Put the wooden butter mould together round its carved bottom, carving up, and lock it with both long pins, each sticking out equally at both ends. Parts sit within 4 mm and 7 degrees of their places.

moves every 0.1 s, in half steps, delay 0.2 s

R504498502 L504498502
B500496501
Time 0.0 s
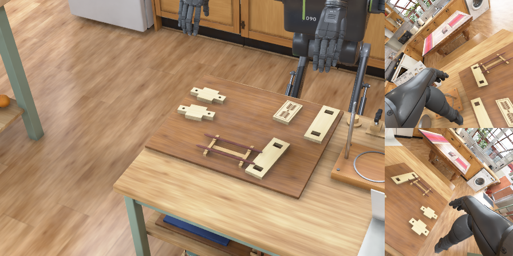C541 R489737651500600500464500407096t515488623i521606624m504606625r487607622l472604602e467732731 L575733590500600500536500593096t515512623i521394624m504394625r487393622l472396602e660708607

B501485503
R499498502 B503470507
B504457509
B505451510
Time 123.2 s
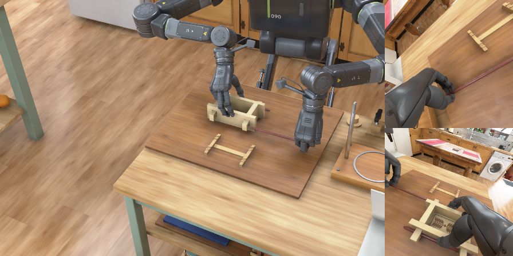C541 R515796617533593482453500412077t515500624i524592625m506593625r490540566l478539559e444755691 L565801574517594530538466586003t515464624i524446626m507445625r489458556l478459552e639756612

Ri499489501
hold
Rm500489499
hold
L502498505
L501498513
Rt501522500 L499498517
L495498515e498494499
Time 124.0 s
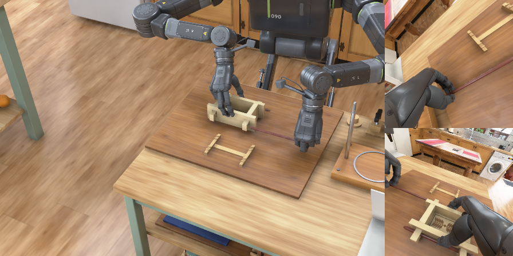C541 R515795617533593482453500412077t515500625i524592626m506593625r490540566l478539559e444755691 L565801575517594530538466586003t515464624i524446626m507445625r489458556l478459552e639756612

L491498511
L490496507t503490497r500499499l500500499
Ri500489500 L493498506
hold
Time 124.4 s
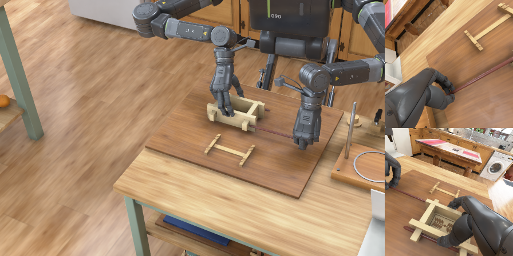C541 R515795617533593482453500412077t515500625i524592626m506593625r490540566l478539559e444755691 L564801577517594530537466586003t515464624i524446626m507445625r489458556l478459552e639756612

hold
Ri499489500
hold
Rt501522499
hold
Rm499489499
hold
Ri499489501 L499498502
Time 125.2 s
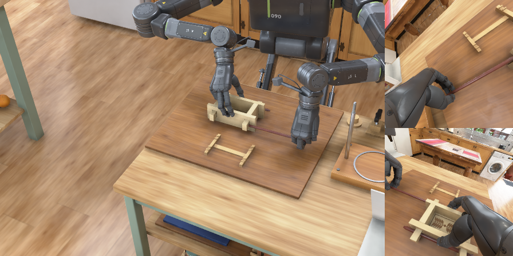C541 R515796617533593482453500412077t515500624i524592625m506592625r490540566l478539559e444755691 L563801578517594530538466586003t516464624i524446626m507445625r490457556l478459551e639756612

L491498505500502500500
Rm500490499 L480498511
L471498516500502500500
Rt501523500 L463498519500502500500
L457498523
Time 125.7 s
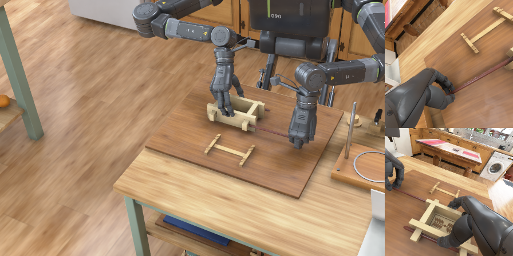C541 R515796617533593482453500412077t515500624i524592625m506592625r490540566l478539559e444755691 L561801579517594530538466586003t516464624i524446626m507445625r490457556l478459551e637756612

L451498527
L450498530
L450498530
L448498529
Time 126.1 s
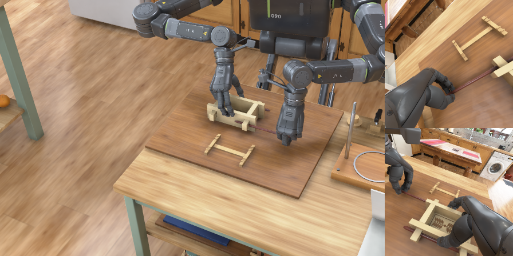C541 R515796617533593482453500412077t515500624i524592625m506593625r490540566l478539559e444755691 L552802583517594530539466586003t516464624i524446626m507445625r490457556l478459551e631757611

L450498528
L458498525e463494499
L470498519
L478496515
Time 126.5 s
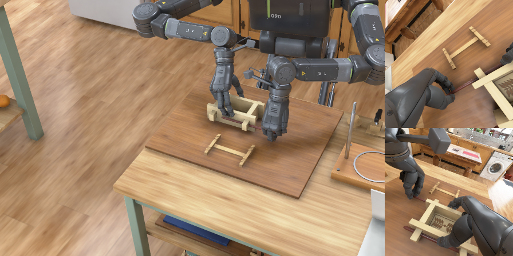C541 R515796617533593482453500412077t515500624i524592625m506593625r490540566l478539559e444755691 L542802589517594530539466586003t516464624i524446626m507445625r490457556l478459551e622757611

L484496511
Rt501523501 L488496508
L490498507t501492498i499504499m500502499
L493498506t500497500i500501500m500501500
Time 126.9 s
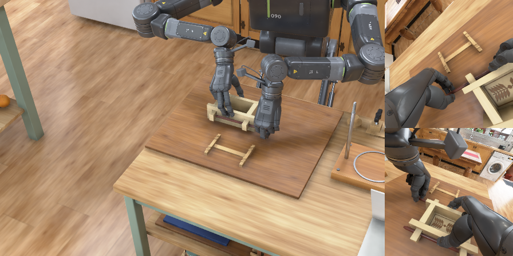C541 R515796617533593482453500412077t515500624i524592625m506593625r490540566l478539559e444755691 L537801591517594530539466586003t516464624i524446626m507445625r490457556l478459551e617756611

Lt500501500i500499500m500499500
Rt501522500 Lt500501500m500499500
Lt500502499i500498499m500498499
Lt500502500i500497500m500497500
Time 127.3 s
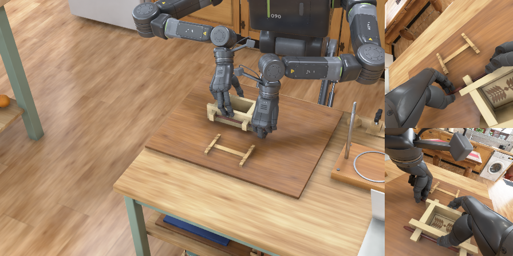C541 R515795617533593482453500412077t515500625i524593625m506593625r490540566l478539559e444755691 L536801592517594530539466586006t515465625i525445626m507444625r490457556l478459551e615756611

Lt500505500i500494500m500495500r500501501l500501501
Lt500503500i500494500r500501502
Lt500501500i499496500r500502506l501502505
Lr500501505l501501504
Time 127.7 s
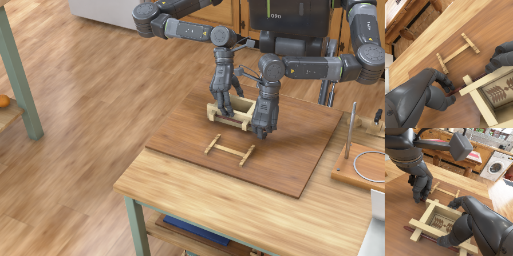C541 R515796617533593482453500412077t515500625i524593625m506593625r490540566l478539559e444755691 L536801592517594530539466586011t515467624i525442626m507440625r490457556l478459551e615756611

L504498500r501503505
Rm500490498 L512498497r500502503l501500502
L521498492r500501503
Rt501522499 L531498485l500500502
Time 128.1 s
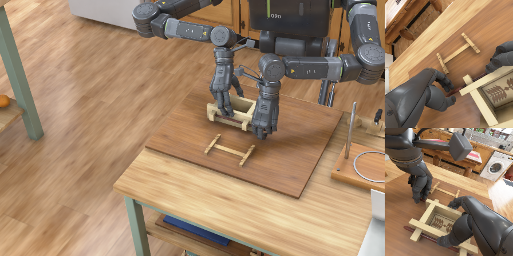C541 R515796617533593482453500412077t515500625i524593625m506593625r490540566l478539559e444755691 L536802592517594530539466586016t515469624i524438626m507438625r490460562l478461555e615756611

L536498483l500500502
Rm500489499 L536498483r500499501
L529496489r500499501l500500502
Rm500489500 L518498495r500499501
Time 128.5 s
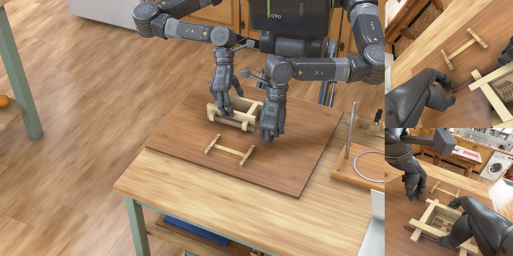C541 R515796617533593482453500412077t515500624i524593625m506593625r490540566l478539559e444755691 L542802589517594530539466586016t515469624i524438626m507438625r490461565l478461558e620757610

L507498499l501500501
hold
hold
hold
L505494509501504503500
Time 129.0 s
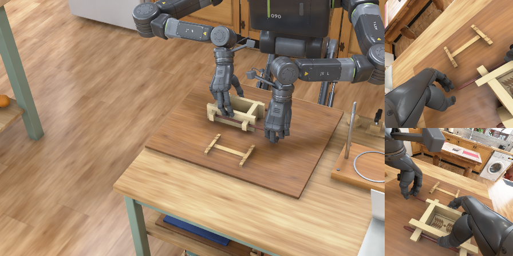C541 R515796617533593482453500412077t515500624i524593625m506593625r490540566l478539559e444755691 L545802587517594530539466586016t515469624i524438626m507438625r490460566l479461559e623757610

Rt500522500 L506490516501508503500
L506488522502508505500
L499488522503506503500
L489492519
L480494515
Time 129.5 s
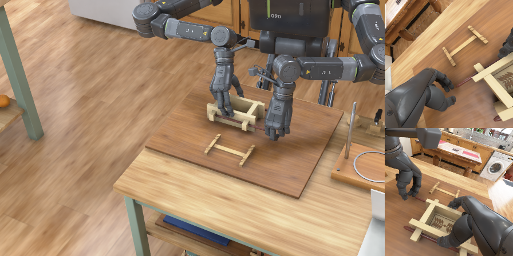C541 R515796617533593482453500412077t515500624i524593625m506593625r490540566l478539559e444755691 L545800590517594530543466584016t515469624i524438626m507438625r490460566l479461559e625757611

L476498516
Ri500488500 L476498516
L478498515
L482498512
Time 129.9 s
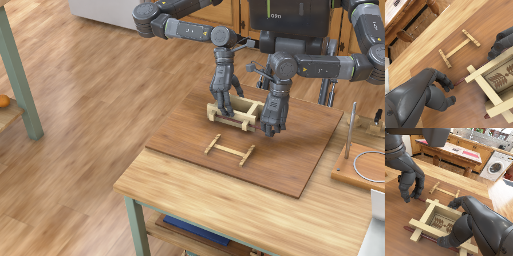C541 R515796617533593482453500412077t515500624i524593625m506593625r490540566l478539559e444755691 L542799593516594530544466583016t515469624i524438626m507438625r490460566l479461559e623757611

L487498510
L490498509
Ri499489501
Rt501523501 L499498502
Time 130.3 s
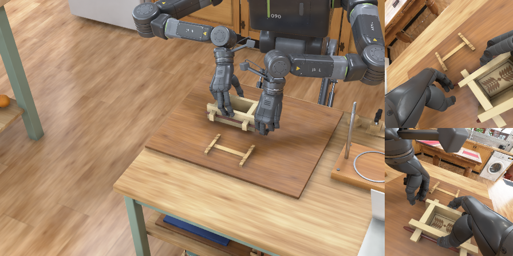C541 R515796617533593482453500412077t515500624i524592625m507592625r490540566l478539559e444755691 L538800595516594530544465583016t515469624i524438626m507438625r490460566l479461559e619757611

L502498501499500502500
hold
Rt501523500
hold
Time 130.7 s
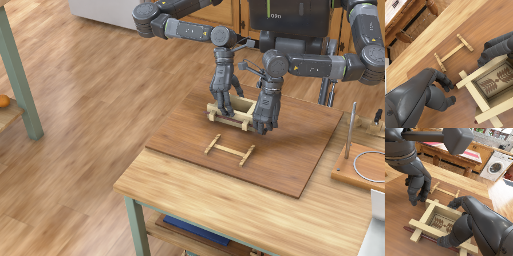C541 R515796617533593482453500412077t515500625i524592625m507593625r490540566l478539559e444755691 L537800596516594530544466583016t515469624i524438626m507438625r490460566l479461559e618757611

hold
hold
Rm499489500
hold
Rt501522500
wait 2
Rt501515502i499496502m500497500
Rt501512502i499497502m500500501
Rt501510503i499498502m500502501
Rt501508502i499501501m500502500 L503498499
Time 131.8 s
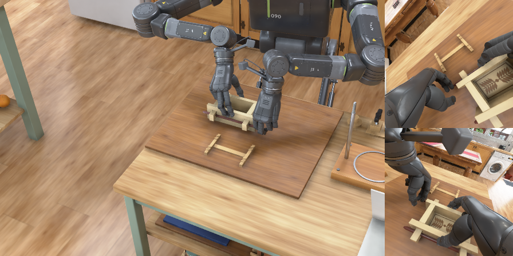C541 R515795617533593482453500412078t515500625i524594626m506594626r490540566l478539559e444755691 L537800596516594530544466583016t515469624i524438626m507438625r490460566l479461559e618757611

Rt501506501i499502500m500502499
Rt501505501i500501500m500503499
Rt500502500i500501499m500503499
Rt500501500m500503500
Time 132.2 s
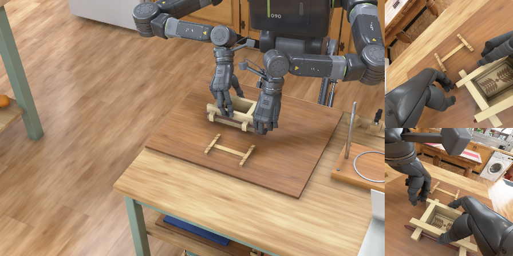C541 R515795617533593482453500412082t515501626i523598627m506597626r490540566l478539559e444755691 L537800596516594530544466583016t515469624i524438626m507438625r490460566l479461559e619757611

Rt500500499i500502499m500503500
Rt500499500i500503499
Rt500498500i501504498
R501496503t500497500i501505498 L504496502e501492498
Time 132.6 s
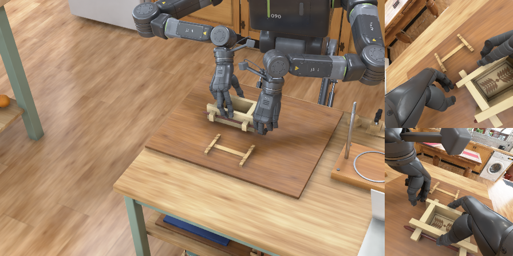C541 R515795617533593482453500412085t515499626i523598627m506601625r490540566l478539559e444755691 L537800595516594530544466583016t515469624i524438626m507438625r490460566l479461559e619757611

R498486504t500497499i501506497 L514490498
R491470505t500496499i501506496 L527480492497500501500
R483452510i500505498 L533460504491504505500
R475438511i500501499 L533444519483506510500
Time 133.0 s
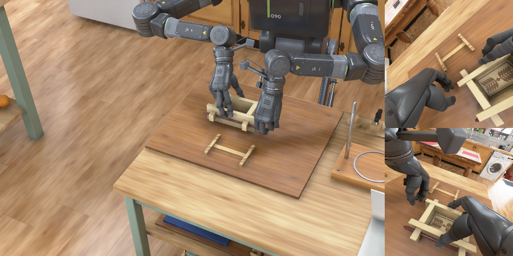C541 R514794617533593482453500412090t515495625i524599626m506601625r490540566l478539559e443755691 L538799595516594530544466583016t515469624i524438626m507438625r490460566l479461559e619756610

R465434511i500499501e482460531 L526436535478506515500
R455434509i500498501 L521436542476508516500
R448436508 L517436545476508516500
R449438506 L516438542477508514500
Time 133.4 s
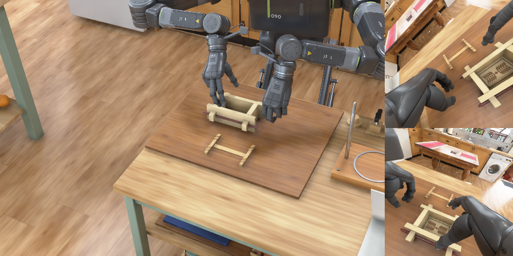C541 R509784619533593482453500412094t515493625i524603625m506601625r490540566l478539559e441749695 L544790597511597520548477584016t515469624i524438626m507438625r490460566l479461559e628753610

R458450506 L514450537480506511500e523478502
R471464502 L512464527486504507500
R486480502 L507480514
L503492503497502501500
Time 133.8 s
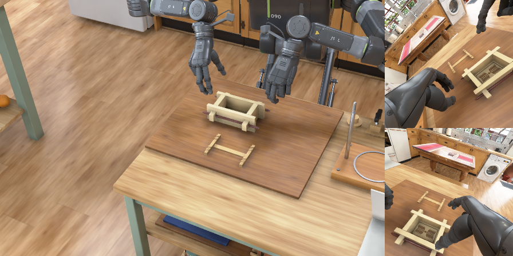C541 R499772620533593482453500412094t515493625i524602625m506602625r490540566l478539559e437743704 L546778606501600502555498584016t515469624i524438626m507438625r490460566l479461559e634750610

L502498501
R502498501
hold
hold
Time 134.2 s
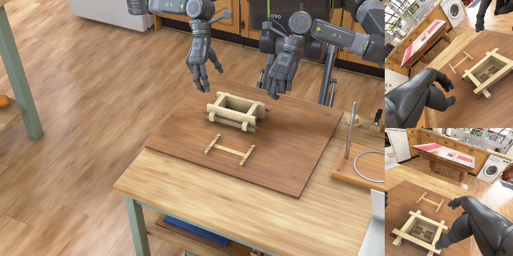C541 R497771620533593482453500412094t515493625i524602625m506602625r490540566l478539559e437743705 L547776606500600500555500583016t515469624i524438626m507438625r490460566l479461559e635748610

hold
hold
hold
hold
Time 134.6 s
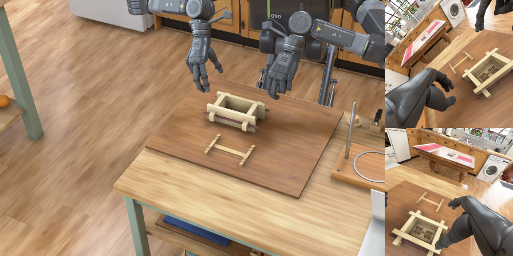C541 R497770620533593482453500412094t515493625i524602625m506602625r490540566l478539559e437743705 L547776606500600500555500583016t515469624i524438626m507438625r490460566l479461559e636748610

hold
hold
hold
hold
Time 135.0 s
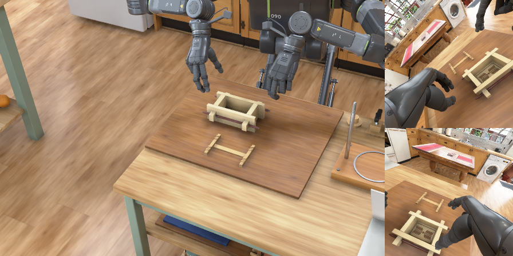C541 R497770620533593482453500412094t515493625i524602625m506602625r490540566l478539559e437743705 L547776606500600500555500583016t515469624i524438626m507438625r490460566l479461559e636748610

done
